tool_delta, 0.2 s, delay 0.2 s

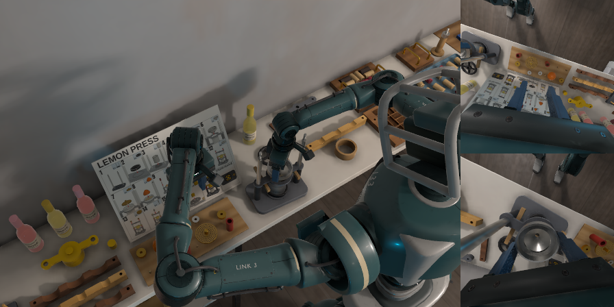R 144 1172 788, 1 100 1, -37 1 -93, 79. L -103 990 596, 0 100 1, -80 0 -60, 40. Base. Camera 1321, -1 81 58, 100 1 0

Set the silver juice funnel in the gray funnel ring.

R500500522500500500489 L500500500 B500500500
